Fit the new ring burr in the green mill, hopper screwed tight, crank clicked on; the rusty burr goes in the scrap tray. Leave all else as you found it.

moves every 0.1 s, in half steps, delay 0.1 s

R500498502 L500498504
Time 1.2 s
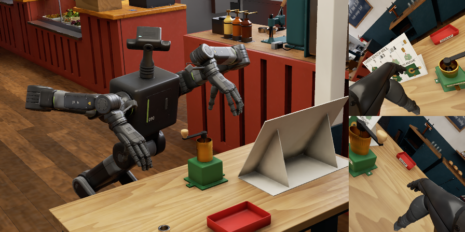C519 R460688683500600500575500434096t515488623i521606624m504606625r487607622l472604602e371642733 L539665741500600500425500566096t515512623i521394624m504394625r487393622l472396602e562635824

hold
Li501500500r500511501l500502501
R500496504 Li502500500m501500500r500542494l502524507
Li502500500m502500500r502563467l506554496
Lr503549448l507560467
Ll504536455
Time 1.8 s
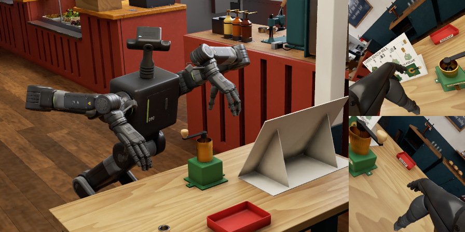C519 R460688683500600500575500434096t515488623i521606624m504606625r487607622l472604602e371642733 L539665741500600500425500566096t515512623i523395624m505394625r489452600l476440604e562635824

Ll501509467
Ll500499488
Lr500499495l501500495
Ll501499496
Ri501500500r500489501l500498501 Ll500499497
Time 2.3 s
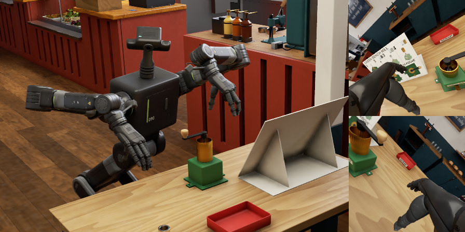C519 R460688683500600500575500434096t515488623i521606624m504606625r487607622l472604602e371642733 L539665741500600500425500566096t515512623i523394624m506394625r490460568l479462561e562635824

Ri502500500m501500500r500458494l502476507
Rm502500500r502437467l506446496
Rm502500500r503452448l507440467
Ri501500500l505464455
Rl501491467
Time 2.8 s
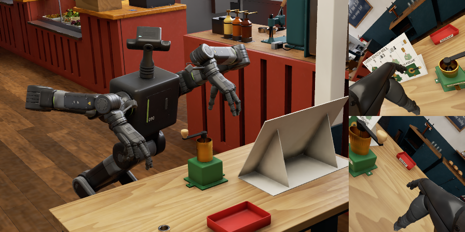C519 R460688683500600500575500434096t515488623i523606624m506606625r490540579l478540584e371642733 L539665741500600500425500566096t515512623i523394624m506394625r490460566l479461559e562635824

Rl500501485
Rr500500498l500501496 Li500502501
Rr500500496l500501497 L505498516500506500500t500494501i500509501m500506500
Rr500500498 L515498537500512500500t500489501i500514501m500512500
Rr500500498 L530496565500522500500t500489501i501512500m500512500
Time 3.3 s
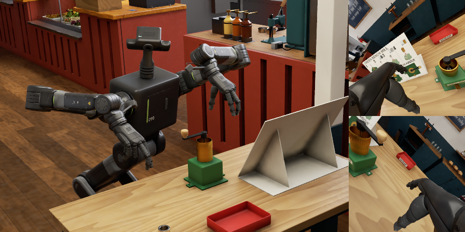C519 R460688683500600500575500434096t515488623i524605624m506606625r490540568l478539560e371642733 L540666743500600500427500568094t515508624i523402626m506398625r490460566l479461559e563635825

L541494589500532500500t500494500i501503500m500510500
L549494606498540500500t500495500i500502500
L548496610500540502500t500498500i500501500m501500500e556536620
L548496610500540502500t500487501i499508500m500505500r500500499l500500499e544538624
L547494608500540500500t500497500i500501500m500501500r500499500l501500500
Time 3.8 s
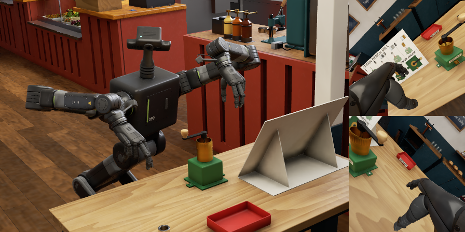C519 R460688684500600500575500434096t515488623i524605624m506606625r490540567l478539559e371642733 L551665767500600500450500587073t515498624i524410626m506409625r490460566l479461559e577642849

L547496608500540500500t500490500i500504500m500506500r500500499l500500499
L549496608502540500500t500504500i500497500m500499500r500500501l500500501
L549496608502540500500t500504500
L549496606502540500500
L543496593500536500500
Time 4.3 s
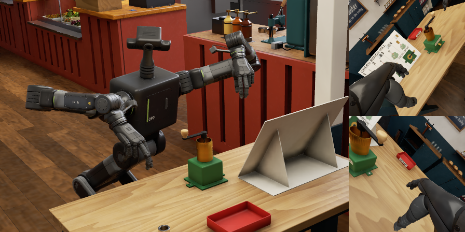C519 R460688683500600500575500434096t515488623i524605624m506606625r490540567l478539559e371642733 L562664794500600500484500599068t515494625i523411626m506411625r490460566l479461560e581655880

L534496573500528500500
L519498545502518500500
L507498518e495500516
hold
L500498500500500500500
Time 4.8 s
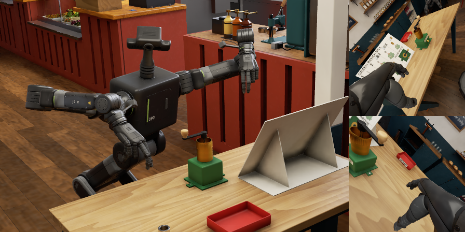C519 R460688684500600500575500434096t515488623i524605624m506606625r490540567l478539559e371642733 L568664807500600500502500600069t515495625i523411626m506411625r490460566l479461560e579660894

hold
B504497496
B513491484
B526481468
B537472455
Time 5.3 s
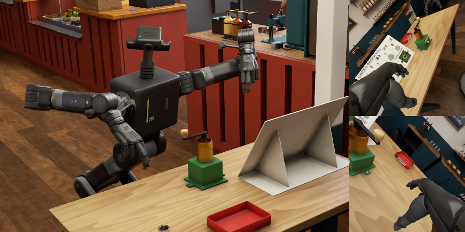C519 R456687681500600499573499431096t515488623i524605624m506606625r490540567l478539559e370642732 L568663802500600499504501600069t515495625i523411626m506411625r490460566l479461560e580660890

B545466446
B548464443
B545466446
B539470453
B527479466
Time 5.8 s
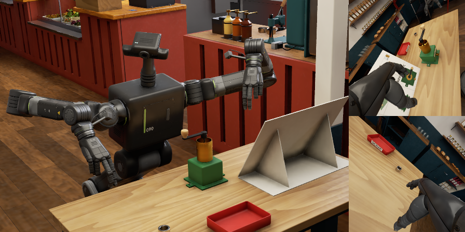C519 R432689653500600501559500419096t515488623i524605624m506606625r490540567l478539559e357642722 L564664750500600500523500597069t515495625i523411626m506411625r490460566l479461560e592660839

B515489481
hold
hold
hold
hold
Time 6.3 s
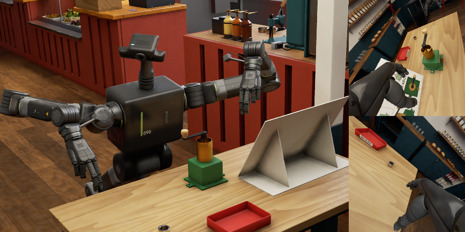C519 R425687649500600500555500416096t515488623i524605624m506606625r490540567l478539559e351642720 L562664741500600500528500596069t515495625i523411626m506411625r490460566l479461560e594660821

hold
hold
hold
hold
E503500
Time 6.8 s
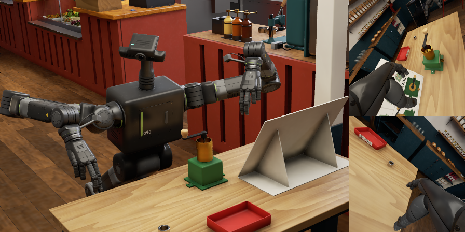C519 R424688648500600500555500416096t515488623i524605624m506606625r490540567l478539559e351642720 L561664739500600500528500596069t515495625i523411626m506411625r490460566l479461560e594660821

E520503
E550508
E585514
E614518
E628520
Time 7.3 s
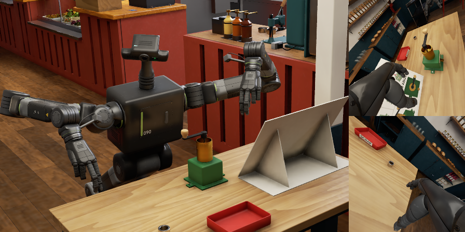C519 R425688648500600500555500416096t515488623i524605624m506606625r490540567l478539559e351642720 L561664739500600500528500596069t515495625i523411626m506411625r490460566l479461560e594660821

E626520
E606517
E572512
hold
hold
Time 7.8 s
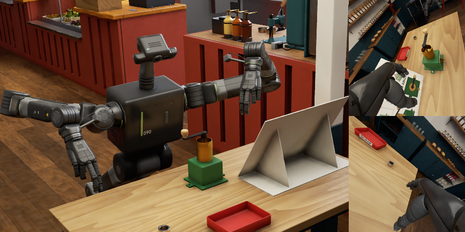C519 R425688648500600500555500416096t515488623i524605624m506606625r490540567l478539559e351642720 L561664739500600500528500596069t515495625i523411626m506411625r490460566l479461560e594660821

hold
hold
hold
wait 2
Re495522492
Re489550484
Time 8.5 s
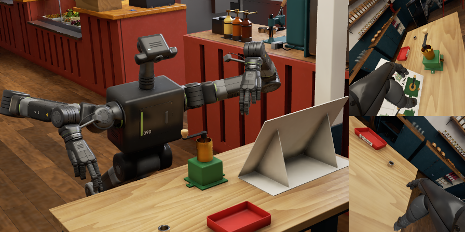C519 R424688648500600500555500416096t515488623i524605624m506606625r490540567l478539559e351642720 L561664739500600500528500596069t515495625i523411626m506411625r490460566l479461560e594660821

Re487568475
Re494566472
Re496560476
Re500556478
Re502544482
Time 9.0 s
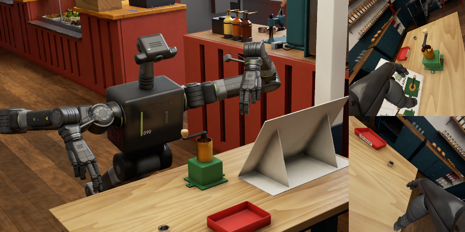C519 R424688648501600500555500416096t515488623i524605624m506606625r490540567l478539559e349656714 L561664739500600500528500596069t515495625i523411626m506411625r490460566l479461560e594660821

Re503536485
Re503528488
Re505520489
Re504518491
hold
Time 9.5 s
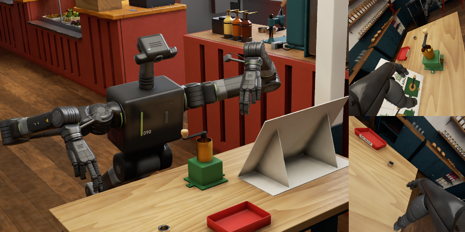C519 R425688648500600500555500416096t515488623i524605624m506606625r490540567l478539559e350665711 L561664739500600500528500596069t515495625i523411626m506411625r490460566l479461560e594660821

Re503512492
hold
Re503514492
hold
hold
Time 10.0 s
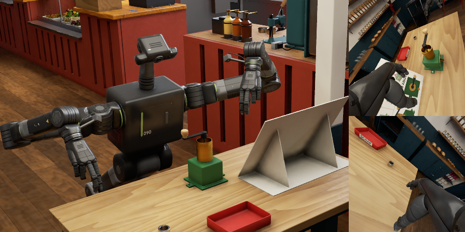C519 R425688648500600500555500416096t515488623i524605624m506606625r490540567l478539559e350668710 L561664739500600500528500596069t515495625i523411626m506411625r490460566l479461560e594660820

hold
Re500504496
hold
Re499504497
Re499504497
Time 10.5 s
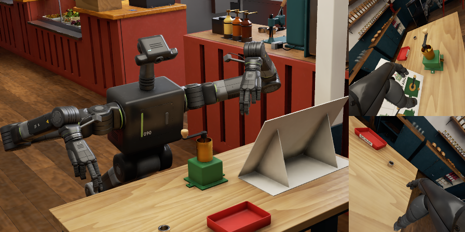C519 R425688648500600500555500416096t515488623i524605624m506606625r490540567l478539559e351670709 L561664739500600500528500596069t515495625i523411626m506411625r490460566l479461560e594661820

hold
hold
hold
hold
R518496509507502504500t500503501i500494501m500497500 L505498496500502500500
R539492518515504507500t500509501i500488501m500491500e532492454 L509498489500506500500
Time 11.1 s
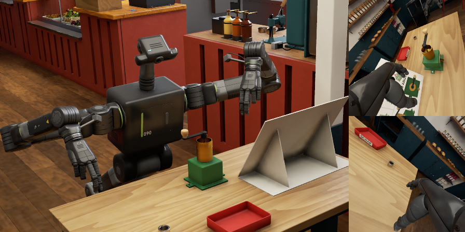C519 R425688649500600501555500416096t515488623i524605624m506606625r490540567l478539559e351670709 L561664739500600500528500596069t515495625i523411626m506411625r490460566l479461560e594661820

R565490528526504512500t500512501i500486500m500488500 L513500484500506500500
R580488538531506515500t500512500i500489500m500488500 L513500484500506500500
R592490543536506518500t500511500i500488500m500488500e591480407 L510502492500504500500
R592486543537506517500t500512500i500487500m500488500e569380456 Le503506495
R590482544537506517500t500514500i500488500m500488500e571358472
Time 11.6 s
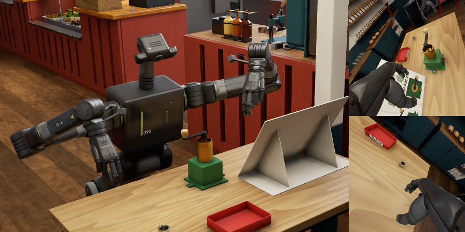C519 R442687657489596525550527417065t515505624i524584625m506588625r490540567l478539559e366669691 L564664736500600500532500595069t515495625i523411626m506411625r490460566l479461560e594660818

R598480551542510520500t500512500i500488500m500488500e589366469 L497494505
R605486556546514525500t500510500i500488500m500488500e614390460 Le501498503
R598484547539512521500t500509500i500495500m500488500e611432465
R587494542537506517500t500509500i500496500m500495500e604468468
R584492543535506516500t500503500m500496500
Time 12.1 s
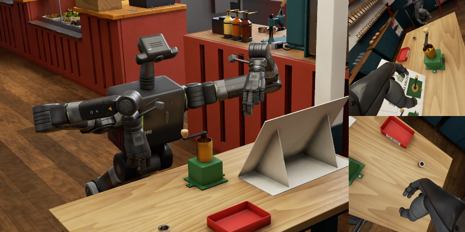C519 R466683670478580556537560429030t515523625i524568625m506569625r490540567l478539559e389645682 L564664736500600500532500595069t515495625i523411626m506411625r490460566l479461560e594660818

R584490543535506516500t500503500
R586490544535506516500t500506499i500496499m500495499r500501499
R588492545537506517500t500502500i500500499m500499500r500500499
R585492545535508516500i500501500e609504494
R585492545535508516500e606508502
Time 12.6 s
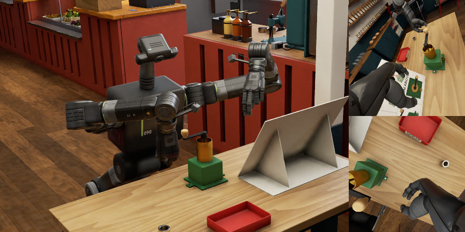C519 R488680682471554579523584451021t515529624i524564625m506565625r490540566l478539559e417641677 L564664736500600500532500595069t515495625i523411626m506411625r490460566l479461560e594660818

R583492544535508516500e607514507
R583494544537506517500
R580492542535506516500
R568494539530506512500e587526520
R546494528521504509500e565502525
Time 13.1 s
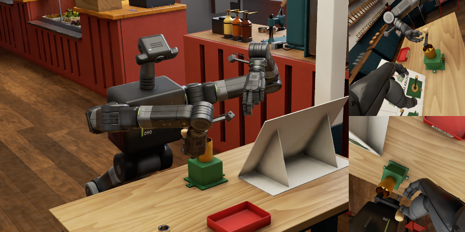C519 R510677694470522593507597479023t515528624i524566625m506566625r490540566l478539559e445646679 L564664736500600500532500595069t515495625i523411626m506411625r490460566l479461560e595660818

R521494516511502505500e537490519
R504498505
hold
hold
hold
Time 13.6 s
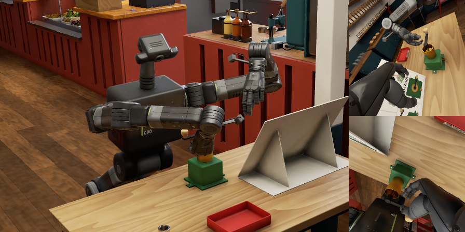C519 R514676696471515595504599486023t515528624i524566625m506566625r490540566l478539559e454646683 L564664736500600500532500595069t515495625i523411626m506411625r490460566l479461560e594660818

hold
R496496502 L496496502
L493494503
hold
R496498502
hold
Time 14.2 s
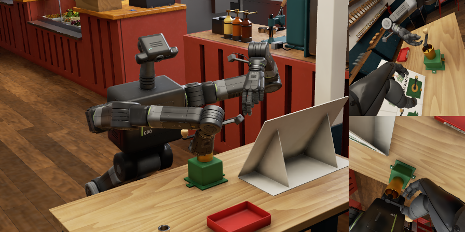C519 R514676697471515595504599486023t515528624i524566625m506566625r490540566l478539559e453646682 L564664737500600500532500595069t515495625i523411626m506411625r490460566l479461560e594660818

hold
R491498506 L497498501
R484498514
R482498524
R484498532t500503500i500498500m500497500
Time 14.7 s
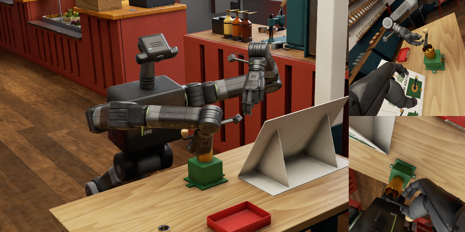C519 R513676698471515595504599486023t515528624i524566625m506566625r490540566l478539559e451645682 L564664736500600500532500595069t515495625i523411626m506411625r490460566l479461560e594660818

R487498535t500505500i500495500m500495500
R490498530t500505500m500495500
R494498517t500505500i500495500m500495500
Rt500505500i500495500m500495500
Rt500505500i500495500m500495500
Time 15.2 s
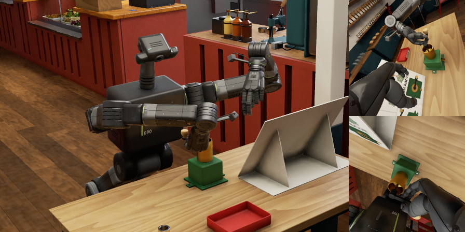C519 R511676705471515595504599486010t515534625i524560625m506559626r490540566l478539559e446644680 L564664737500600500532500595069t515495625i523411626m506411625r490460566l479461560e594660818

Rt500505500i500495500m500494500
Rt500505500i500495500m500499500
R497496501t501509497i499496498m500495497 L497498501500520500500
R497492501t503527487i497487494m499486492r500501498l501500498 L497498501500554500500
R497490501t506541474i495479489m498478486r500500497 L497498501500580500500
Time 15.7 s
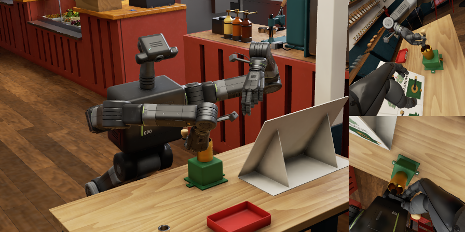C519 R511676705471515595504599486002t515539625i524556626m506556626r490540566l478539559e446644680 L564664737500600500541500591069t515495625i523411626m506411625r490460566l479461560e594660818

R497486501t507543471i494475487m498475484r500500497l501500497 L497498501500588500500
R497484498i494475486r500500497 L496498500500590500500
R497480498t507540473i495474486m498474483r500500497l500500498 L497498501500590500500
R497476498r500500497l500500498 L497496501498592499500e488496423
R496482502r500500497l500501498e503488507 L497498501498590499500e485478438
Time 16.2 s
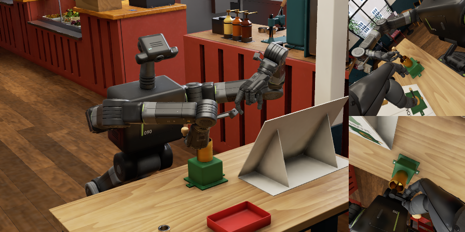C519 R511673705471515594504599486000t515542623i523556625m506556626r490540561l479539555e446643681 L564664737499600500594501535069t515495625i523411626m506411625r490460566l479461560e594663803

R497480501 L496498500501570498500e486468460
R496478500r500501498l500501498 L496496502501536498500
R496482502
R498490503 L499498502
Rr499501498l500501498
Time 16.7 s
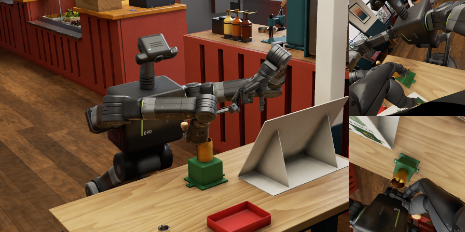C519 R511669705471515595504599486000t515542623i523556625m506556625r491541558l479541552e447640682 L564663737500600500600500495069t515495625i523411626m506411625r490460566l479461560e592658794

R497498501
hold
Rr500502499
hold
L494498501
hold
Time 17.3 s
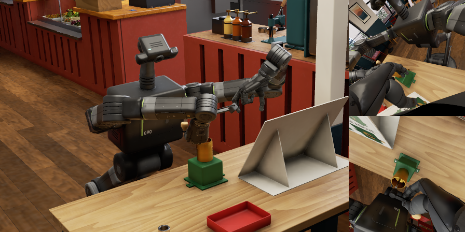C519 R511669705471515595504599486000t515542623i523556625m506556625r490543555l478542551e447640682 L564664736500600500600500495069t515495625i523411626m506411625r490460566l479461560e592658794

hold
hold
R479494489498500499500t505535479i496478489m499479487
R459490476495502497500t503528485i497482492m499482490
R433490459485502493500t502521490i498486494m499486492
R421494449477502492500t501517493i498489496m499488494e422478492
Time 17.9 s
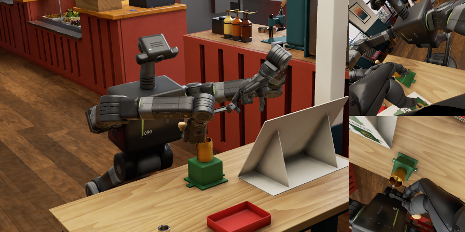C519 R507668702472516594505599484000t515541623i524556625m506556626r490543555l478542551e443640681 L564664737500600500600500495069t515495625i523411626m506411625r490460566l479461560e592658794

R423500450468504491500t501514494i498490496m500490495e416474498
R435508460464504489500t501513495i498492497m501491496e422476502
R447512468463504488500t501512496e426482504
R454516472463504488500t501511496i498493497m500492496e432486506
R460518474463504488500e435488508
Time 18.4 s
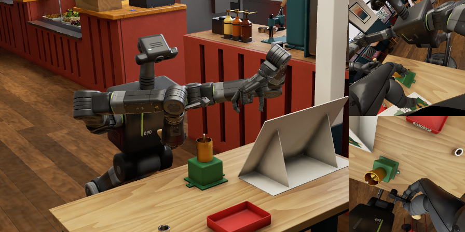C519 R490671691477543587512590458001t515539624i524555625m505555626r490543555l478542551e422634680 L564664736500600500600500495069t515495625i523411626m506411625r490460566l479461560e592659794

R460520477463504488500t501511497i498494498m500493497e436490511
R464522479463504488500i499495498
R466524483463504488500t501511497 L496498500500502500500
R470524483463504488500t501510496 L481498492500506500500
R469528485464504489500 L461498482500512500500
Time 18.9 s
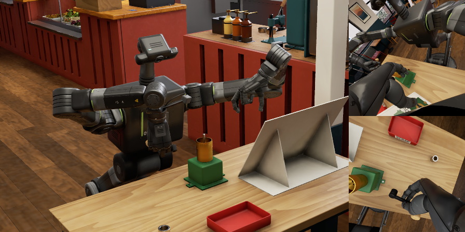C519 R481678684487571569519570431002t515539624i524555625m506555626r490543555l478542551e405632683 L563664736500600500600500495069t515495625i523411626m506411625r490460566l479461560e592658793

R471530486464504489500 L435500468500522500500
R473532487463506488500m500494497 L417500456500528500500e472490429
R474536488463506488500e450510515 L404502450500532500500e461486420
R474538488464504489500 L406500451498530499500e457488420
R478540490463504488500 L403500451498532499500e447488416
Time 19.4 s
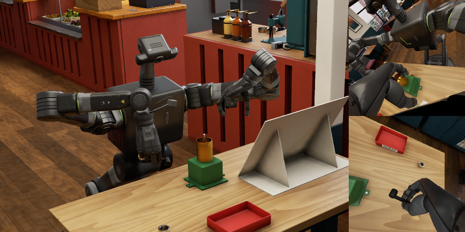C519 R475687679498590543522542412002t515538624i524555625m506555626r490543555l478542551e391635686 L547664727500600501597500476069t515495625i523411626m506411625r490460566l479461560e586657779

R478544493463504488500 L406502451500532500500e440490416
R478548493463504488500 L407506452500530500500e435490420
R479558491464504489500 L414520456499530502500e436498425
R483570494464504489500 L439542470499532502500e457500456
R486580496466504490500e490560482 L466566483499532502500e477516473
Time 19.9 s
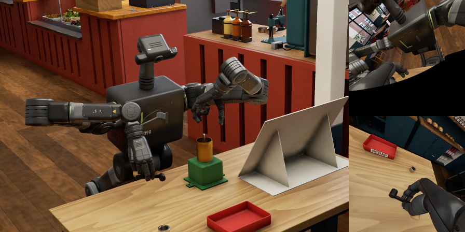C519 R470700675509599512521510403002t515538624i524555625m506555625r490543555l478542551e381642687 L523666714500600500587500450069t515495625i523411626m506411625r490460566l479461560e571654758

R493570500477502492500e497560479 L491574496497528501500e494524487
R497556501487502494500e501550484 L499574502500524500500e500522496
R500534500e502532489 L501556503500516500500e503514499
R499524502t501508498i499497499m500496498e503524492 L500540504500512500500t500499500i500501500m500503500e501510498
R499512502t500503499i500499499m500499499e503514495 L501520503497540501500t500496500i500507500m500505500e483484489
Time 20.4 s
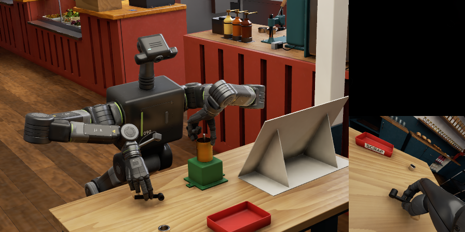C519 R468717673516599494519491402002t515538624i524555625m506555625r490543555l478542551e380654683 L519684711500600501573500431069t515495625i523411626m506411625r490460566l479461560e569658755

R501506503t500499500i500501500m500501500 L501504503498572499500i500509500m500505500e455434481
R499504502t500499500i500501500m500501500 L499496502500568500500i500504500m500505500e453418488
Rt500499500i500502500m500502500 L501496503500536500500t500497500i500503500m500504500
Rt500498500i500503500m500502500 Lt500497500i500499500
R505496503t500495500i500506500m500507500r500499501l500499501 Lt500497500
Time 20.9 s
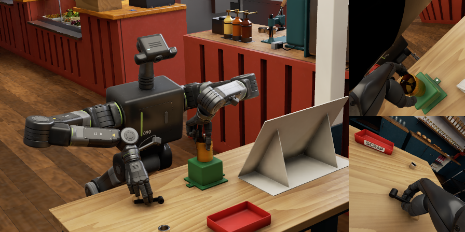C519 R467720673516599494519491402006t515536624i524556625m507557626r490543555l478542551e380656683 L518686711500600500539500408058t515491625i523417626m506418625r490460566l479461560e562647752

Rt500493500i500508501m500508500r500499502 Lt500500499i500501500
Rt500494500r500499505l500499504 Lt500496500i500504500m500503500r500500498l500500499
Rr500499504 L498496503t500492499i500506499m500505499r500500497l501500497
Rr500499506l501499506 Lt500491500m500506499r500500497
Rr500499505 Lt500489499i500508499m500508499r500500497l501499497
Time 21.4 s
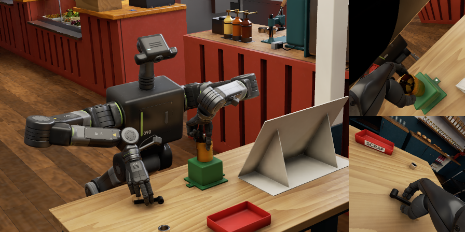C519 R468720673516599494519491402022t515529624i524565626m507565626r490542560l478540554e381656683 L519686712500600500539500408053t515487624i524418626m506420625r490460565l479461559e562647753

R502496504r500499505l501499504 Lt500491499m500507499r500500497
Rr500500502 Lt500493499i499506500m500505499r500500497l500500498
Rr500500501 Lt500495500i499505500m500504499r500500497l500500498
R502494501 Lt500493500m500505499r500499498l500500498
R500480500499500502500 L501498503t501483498i499510499m500509498l500499499
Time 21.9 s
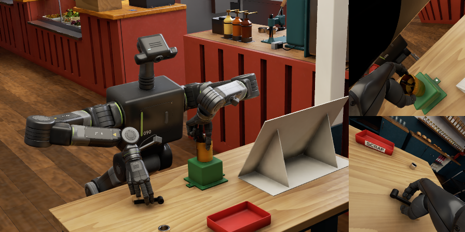C519 R468720673516599494519491402022t515528624i524565626m507565626r490540566l479539559e381655683 L519686712500600500539500408053t515487624i524419625m506421625r490460560l479460555e562647753

R500458500500500504500 L501498503500494500500t501472494i499516498m500514496l500499499
R499434502503500507500 L502498504500470500500t502469493i499517498m500516496r499499498l500499498
R502412501505500508500t500497500i500503500m500503500 L502498504500440500500t502470493e532494528
R497402498503500509500t500492500i500509500m500508500 L502498504500410500500t502474495i498515498m500514497
R492400495503500509500t500488500i500512500m500512500e492460519 L502498504500392500500t503478496i498513498m500512497r500499499e563486569
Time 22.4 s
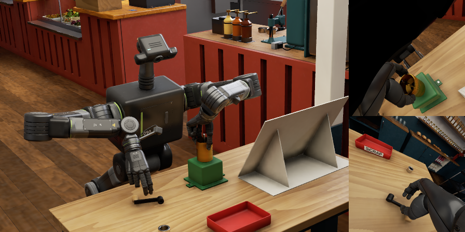C519 R468708673512599496519493402024t515527624i524566626m507566626r490540566l479539560e380651685 L519686712500600500557500418050t514486624i524420626m506422625r490459557l478459552e565647755

R485402490503500509500e489464521 L500498504499384502500t503482497i498510499m500510498r500499499l500500499e569496581
R481404485503500509500e487468520 L500498504499382502500t503486498i499508499m500508498r500499499
R474410481503500509500 L500498504499380502500t503488499i499506500m500506499r500499499
R473414480502500508500 L500498504500382500500i499505499m500505499
R476434485503500507500 L498498506500384500500t504485499i499506499m500506499
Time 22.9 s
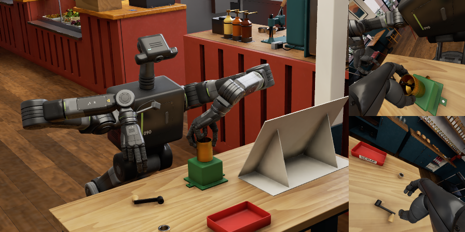C519 R463683669504600499520498402047t515516624i524578626m507578626r490540566l479539560e377642689 L519686711501600500600499503052t514488624i524421626m506423625r490457556l478459551e580643776

R483454489501500506500 L498498506499388502500t504480497i499507499m500507498e496426581
R492476495 L497498505499394502500t505478497i499508499m500508498
L496498507497404501500t505477497m500509498e446394551
L494498506498410499500t506479497i499509499e418384538
L492498505500410500500e388376525
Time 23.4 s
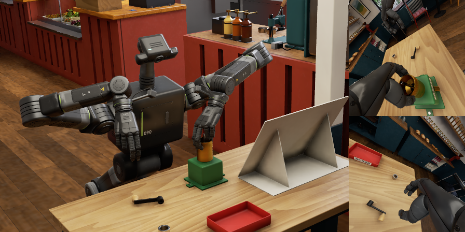C519 R460673666500600500520500402047t515516624i524578626m507578626r490540566l479539560e376640691 L520686711500600500555500584051t513488624i523421625m506423625r490457556l478459551e578625794

R496498502 L492498505500412500500e365384513
L492498505500408500500t507480497i500508499m500509498
L493498503501402498500e362428485
L493498503501394498500t508481498e398464463
L493500500499388497500e440494438
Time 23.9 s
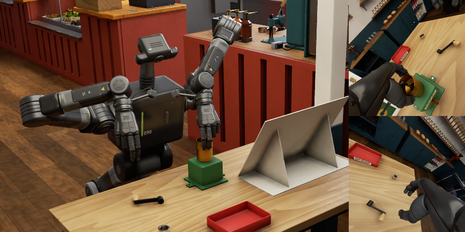C519 R460673667500600500520500402047t515516624i524578626m507578626r490540566l479539560e376640691 L520686712499600501478499597051t513487624i523420625m506422625r490457556l478459551e546599797

L493500500498384499500e469516416
L493498500500382500500e486534400
L494500498500380500500t508481497i499510499e496550392
L492500497500382500500e506564392
L493500496500382500500e498564403
